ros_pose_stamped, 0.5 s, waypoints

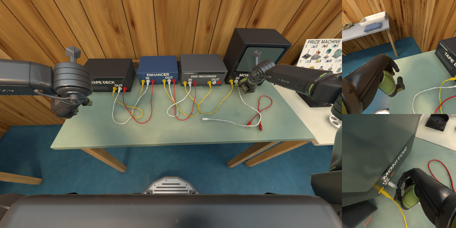R 652 -399 838, 41 43 -80, 17 -90 -39, 0, tips 19 38 106, 21 55 109, 7 44 65, -10 42 58, -21 41 52. L 385 338 980, 39 7 -92, 19 -98 0, 7, tips 17 -31 106, 18 -63 108, 6 -44 74, -10 -40 66, -22 -39 60. Base. Head 0 54. Camera 96 0 1327, 59 0 -81, 0 -100 0
right_pose: {position: {x: 0.6518, y: -0.3995, z: 0.8378}, orientation: {x: -0.949, y: -0.040, z: -0.225, w: 0.218}}
right_gripper: {position: 0.0000}
right_thumb: {thumb_x: 0.0188, thumb_y: 0.0380, thumb_z: 0.1056}
right_index: {index_x: 0.0207, index_y: 0.0548, index_z: 0.1094}
right_middle: {middle_x: 0.0066, middle_y: 0.0440, middle_z: 0.0654}
right_ring: {ring_x: -0.0101, ring_y: 0.0424, ring_z: 0.0577}
right_little: {little_x: -0.0213, little_y: 0.0406, little_z: 0.0525}
left_pose: {position: {x: 0.3846, y: 0.3385, z: 0.9795}, orientation: {x: -0.974, y: -0.092, z: -0.204, w: 0.018}}
left_gripper: {position: 0.0070}
left_thumb: {thumb_x: 0.0174, thumb_y: -0.0311, thumb_z: 0.1065}
left_index: {index_x: 0.0177, index_y: -0.0625, index_z: 0.1083}
left_middle: {middle_x: 0.0063, middle_y: -0.0436, middle_z: 0.0740}
left_ring: {ring_x: -0.0096, ring_y: -0.0399, ring_z: 0.0663}
left_little: {little_x: -0.0217, little_y: -0.0394, little_z: 0.0597}
base: {forward: 0.0000, left: 0.0000, turn_left: 0.000}
head: {pan: 0.001, tilt: 0.941}

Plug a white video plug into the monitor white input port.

right_pose: {position: {x: 0.6522, y: -0.4001, z: 0.8378}, orientation: {x: -0.949, y: -0.040, z: -0.226, w: 0.217}}
right_gripper: {position: 0.0083}
right_thumb: {thumb_x: 0.0178, thumb_y: 0.0299, thumb_z: 0.1060}
right_index: {index_x: 0.0178, index_y: 0.0643, index_z: 0.1076}
right_middle: {middle_x: 0.0066, middle_y: 0.0434, middle_z: 0.0737}
right_ring: {ring_x: -0.0100, ring_y: 0.0405, ring_z: 0.0663}
right_little: {little_x: -0.0214, little_y: 0.0395, little_z: 0.0587}
left_pose: {position: {x: 0.3850, y: 0.3384, z: 0.9794}, orientation: {x: -0.974, y: -0.092, z: -0.204, w: 0.018}}
left_gripper: {position: 0.0069}
left_thumb: {thumb_x: 0.0173, thumb_y: -0.0316, thumb_z: 0.1065}
left_index: {index_x: 0.0179, index_y: -0.0628, index_z: 0.1075}
left_middle: {middle_x: 0.0063, middle_y: -0.0439, middle_z: 0.0738}
left_ring: {ring_x: -0.0096, ring_y: -0.0398, ring_z: 0.0663}
left_little: {little_x: -0.0215, little_y: -0.0394, little_z: 0.0598}
base: {forward: 0.0001, left: 0.0000, turn_left: 0.000}
head: {pan: -0.001, tilt: 0.941}
